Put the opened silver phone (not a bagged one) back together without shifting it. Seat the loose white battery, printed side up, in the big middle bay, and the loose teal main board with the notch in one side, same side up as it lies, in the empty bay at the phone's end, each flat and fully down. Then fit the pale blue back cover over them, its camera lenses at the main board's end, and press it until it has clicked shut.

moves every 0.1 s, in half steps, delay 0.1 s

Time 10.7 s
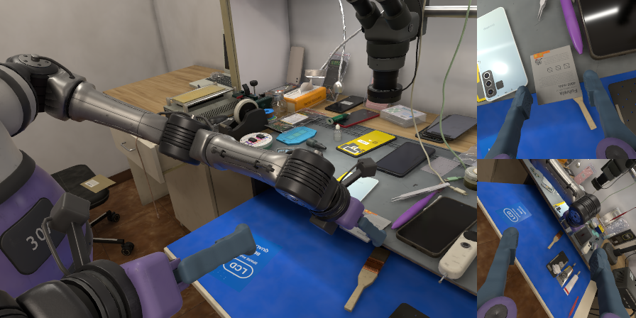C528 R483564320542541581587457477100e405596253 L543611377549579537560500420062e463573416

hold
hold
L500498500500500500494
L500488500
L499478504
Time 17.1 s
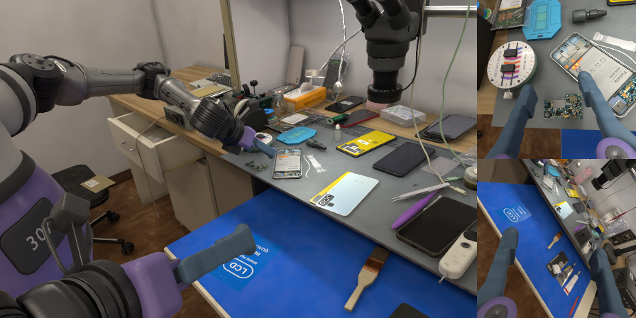C528 R483564320542541581587457477100e406596253 L503604455549570553574500432035e432558492

L508516504500500500483
L506524505
L503526503
L503520501
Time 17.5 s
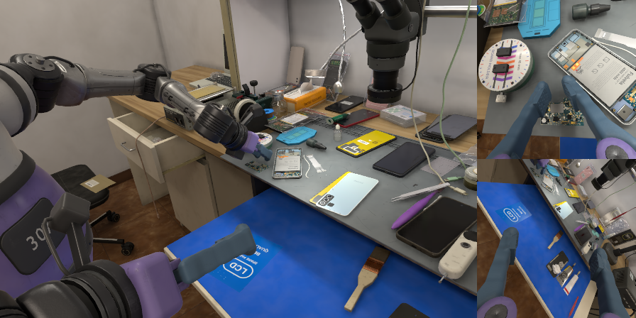C528 R483564320542541581587457477100e406596253 L505608456548570553574500432018e432559491

L497512497
L489506493
L486504490
L484504488
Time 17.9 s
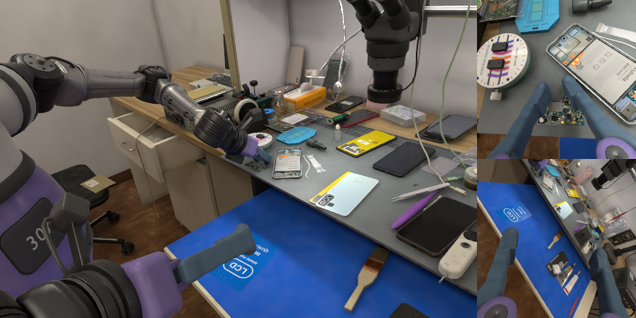C528 R483564320542541581587457477100e406596253 L504610455549569553574500432018e432560491

L484504488
L484504488
L483504486
L483506486
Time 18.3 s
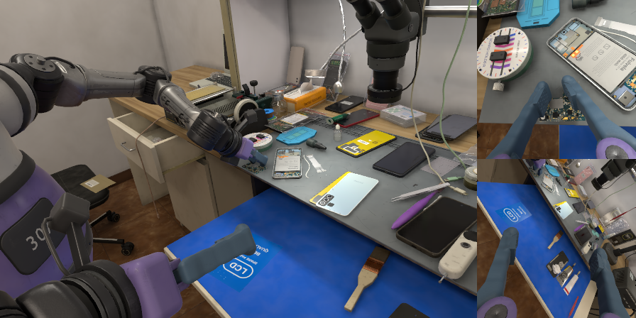C528 R483564320542541581587457477100e406596253 L500610452549569553574500432018e432561491

L484506488
L484506488
L486506490
hold
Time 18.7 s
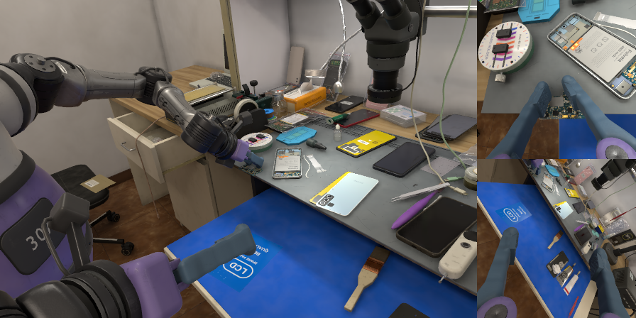C528 R483564320542541581587457477100e406596253 L498610450549569553574499433018e432561491

hold
hold
L500500500
L503494503501500502500
L511494507500496500500
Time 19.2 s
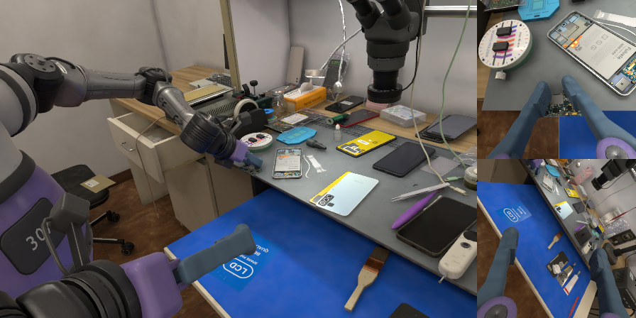C528 R483564320542541581587457477100e406596253 L498610450549569553574500432018e432561491

L514498510500492500500
L511508507
L503512501
L497510497
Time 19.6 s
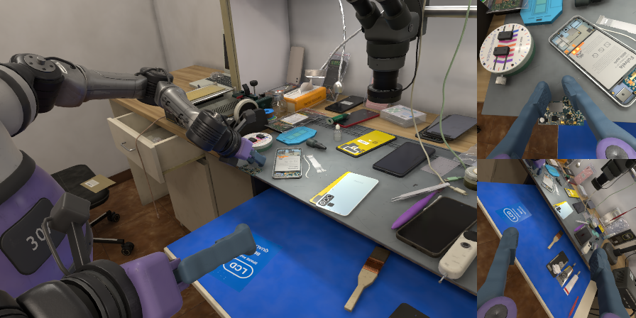C528 R483564320542541581587457477100e406596253 L500610452547569555576500435018e433562490

L492506494
L489506493
L489506491
hold
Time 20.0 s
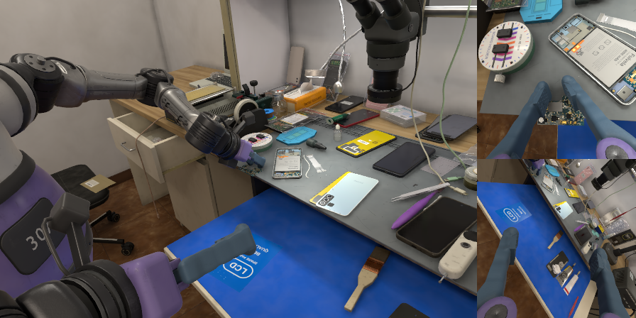C528 R483564320542541581587457477100e406596253 L499610451547569555576500435018e433562490

hold
hold
L497490499499502503540
L497478497499504503540
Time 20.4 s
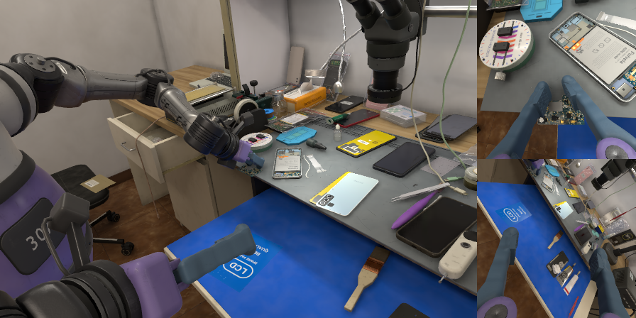C528 R483564320542541581587457477100e406596253 L498610451547569555576500435018e433562490

L487474485500512500540
L473482473500520500540
L471490474500520500527
L479496479500516500500
